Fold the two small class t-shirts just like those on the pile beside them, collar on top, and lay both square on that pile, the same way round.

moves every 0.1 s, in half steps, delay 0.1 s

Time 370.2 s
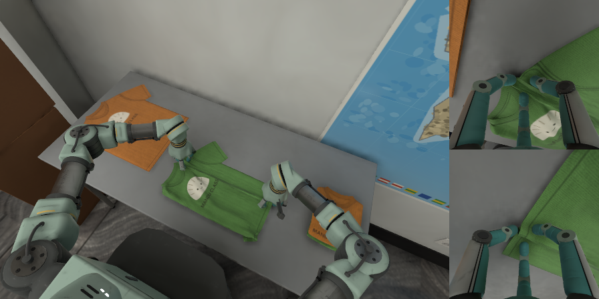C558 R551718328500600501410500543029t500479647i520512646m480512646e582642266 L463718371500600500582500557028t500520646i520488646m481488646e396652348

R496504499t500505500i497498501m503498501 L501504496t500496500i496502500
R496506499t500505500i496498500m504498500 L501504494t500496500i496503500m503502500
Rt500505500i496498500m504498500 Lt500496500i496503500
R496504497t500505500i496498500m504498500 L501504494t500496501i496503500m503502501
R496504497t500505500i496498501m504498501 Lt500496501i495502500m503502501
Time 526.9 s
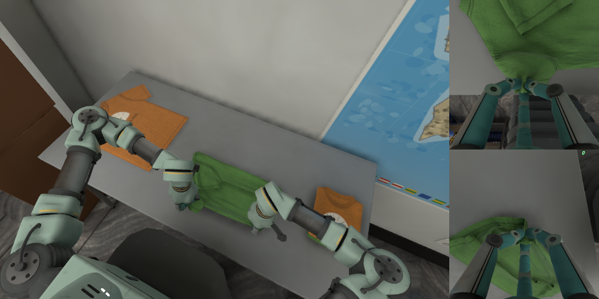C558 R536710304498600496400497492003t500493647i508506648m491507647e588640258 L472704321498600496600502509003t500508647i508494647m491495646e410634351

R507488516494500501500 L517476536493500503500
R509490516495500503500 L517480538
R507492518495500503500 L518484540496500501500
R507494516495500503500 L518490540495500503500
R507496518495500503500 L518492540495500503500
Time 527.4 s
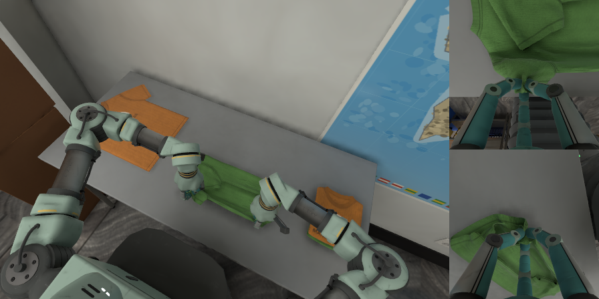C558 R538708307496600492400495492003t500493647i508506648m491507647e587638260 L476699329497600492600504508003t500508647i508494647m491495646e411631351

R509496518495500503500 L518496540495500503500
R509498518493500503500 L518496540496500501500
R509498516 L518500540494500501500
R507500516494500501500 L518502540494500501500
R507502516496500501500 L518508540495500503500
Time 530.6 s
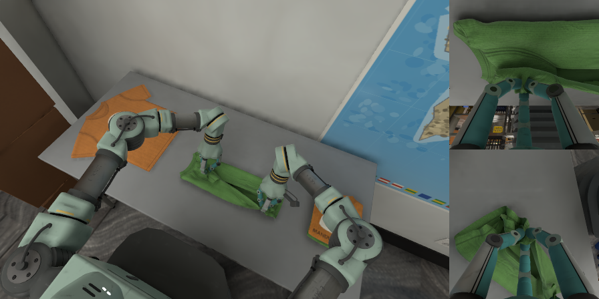C558 R544706319485593467402482494003t500493647i508506648m491507647e577635273 L489707356485593467598518506003t500508647i508494646m491495646e434635348

R508500512489500504500 L493490486
R505502513489500504500 L492490488
R506502511489500504500 L492490488
R504502509493500505500 L494490491
R503500505
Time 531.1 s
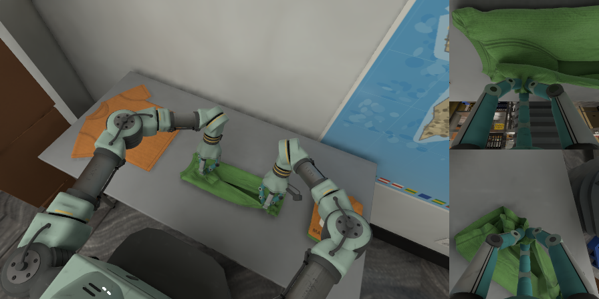C558 R546705321481589459403478496003t500493647i508506648m491507647e573635278 L487705354484593466598519505003t500508647i508494646m491495646e432634348

hold
hold
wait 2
R504506503 L502506502
R507514507 L502512509
R510520512498500500500 L505518513
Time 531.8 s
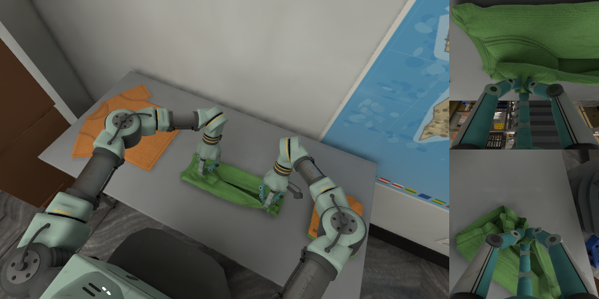C558 R546706322480588458403476496003t500493647i508506648m491507647e571636280 L487705353484593466598519505003t500508647i508494646m491495646e432634348

R509520514 L505518513
R506512509 L502512509
R504506503500500498500
hold
L498498498
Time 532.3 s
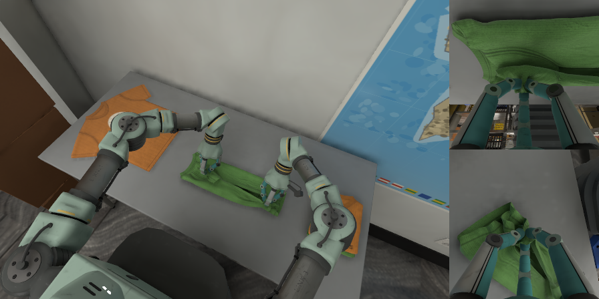C558 R548710325480588457403476496003t500493647i508506648m491507647e568638282 L488708356484593466598519505003t500508647i508494646m491495646e435636347

hold
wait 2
Rt500524485i469480474 Li473517478m527516478
R500498500t500513490i479486483m518488485 L498496500t500487491i482511486m518510486
R500498500500502500500t500492498i502499495m497500496 L500498500t500508498i503500497m497499497
R500498500t500481499i518509498m483508500 L500498502t500517499i518491500m483490500
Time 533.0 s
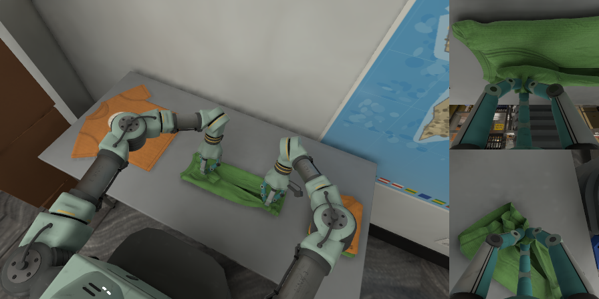C558 R548710325481588457403477496003t500493647i508506648m491507647e568638282 L488708356484593466598519505003t500508647i508494646m491495646e435636347

R500498500t500475501i521512500m480511502 L500498502t500524501i521489501m480488502
R500498500502500500500t500480501i520512501m481510502 L500498502t500520501i519489502m482489502
R502500502511500496500t500491501i509505501m492505501 L503500507509500496500t500510501i508495501m492495501
R505500507520500490500m498501500 L505502513516500493500t500502500
R506500509529500486500 L507502518523500488500i499500500
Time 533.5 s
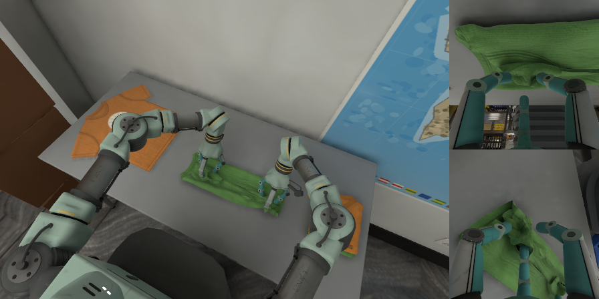C558 R549710326480589459403477497050t500467646i528516646m471517646e568638282 L489709357484593467598518505050t500533646i529484647m472484646e436636347

R508498512532500484500i499500500 L509502518525500489500
R506500509534500484500 L509502518527500487500
R506500511531500486500 L508504520525498489500
R507500514527500487500 L510502522523500488500
R509500518522500490500 L511502527518500491500
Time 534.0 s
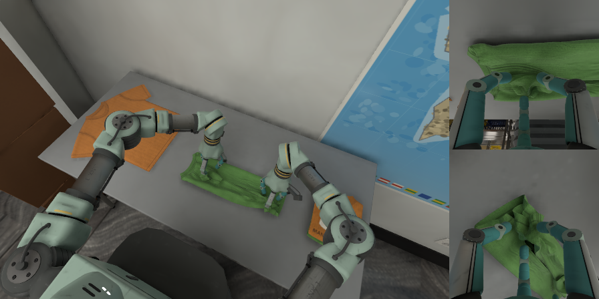C558 R551711329491597479401489493050t500467647i528517646m472516647e576637275 L491710362492598484599509508049t500533646i528484647m471483647e431635348

R511500518520500492500 L511500529516500493500
R511502518518500491500 L511500529516500493500
R511502518518500491500 L511500529516500493500
R510502520518500491500 L511500529516500493500
R510500520518500491500 L511500529514500493500
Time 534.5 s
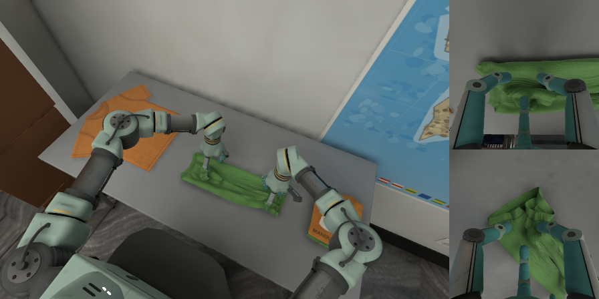C558 R553712334497600494400497492050t500467647i528517646m472516647e578638272 L494711368498600496600503509049t500533646i528484647m471483647e430636349

R512500521516500491500 L513500529516500493500
R510500520516500491500 L513500529516500493500
R511498518516500493500 L513498529516500493500
R509484518513500495500 L509488528511500494500
R509468518511500496500 L509474526509500494500
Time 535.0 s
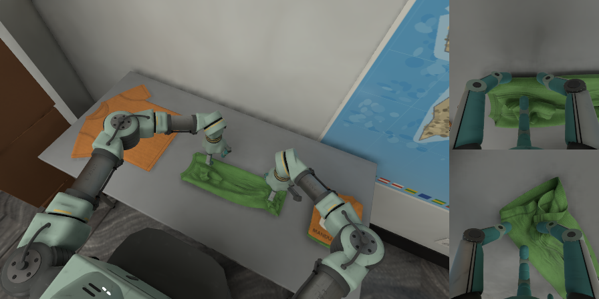C558 R556713339503600507400504492050t500467647i528517646m472516647e580639270 L497711375503600507600497509049t500533646i528484647m471483647e430636349

R506454520 L507462526507500495500
R505452517507500497500 L505460524
R502464511 L503470517504500499500
R501482504
hold
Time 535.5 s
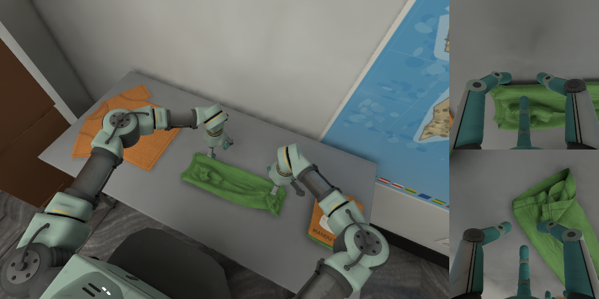C558 R558705343505599513401506492050t500467647i528517646m472516647e580635270 L499705381505599512599494509049t500533646i528484647m471483647e431633348

hold
L498496498
hold
hold
hold
L496496497
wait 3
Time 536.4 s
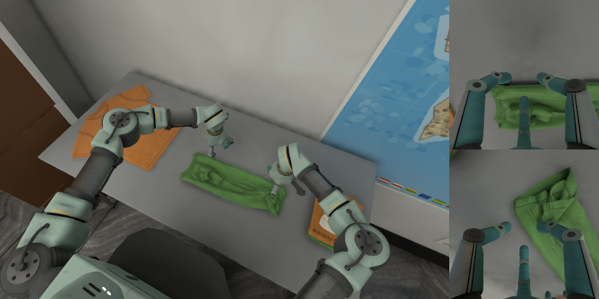C558 R558705343506599513401507492050t500467647i528517646m472516647e580635270 L499705381505599513599494508049t500533646i528484647m471483647e431633348

R496486491498500502500 L490482480496500501500
R493476484494500501500 L481468462494500501500
R490470478491500502500 L473460443491500502500
R489472473491500502500 L468466436491500502500
R488476469491500504500 L464476434491500504500
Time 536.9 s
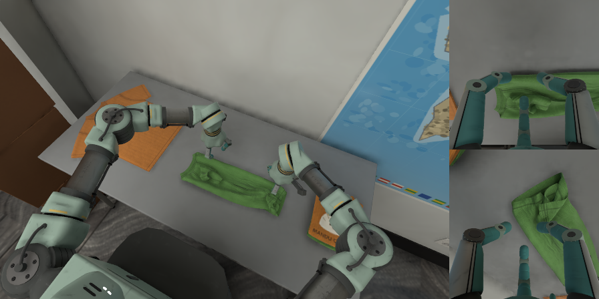C558 R557702341505599509400505492050t500467647i528517646m472516647e580633270 L496700375505599509599495509049t500533646i528484647m471483647e427630349

R490478467491500504500 L463484431491500504500
R491484465491500504500 L463488431491500504500
R491488464491500504500 L463490429491500504500
R491492464491500504500 L463492429491500504500
R491494464491500504500 L464494434491500504500
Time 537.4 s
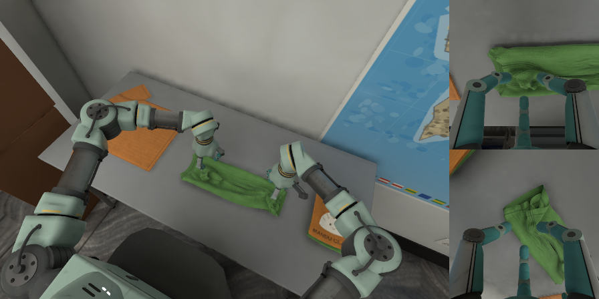C558 R555699334502600503400502492050t500467647i528517646m472516647e582630268 L488697361502600503600498509049t500533646i528484647m471483647e419626350

R493498474 L475496454
R497498485 L485498474
hold
L498498498
hold
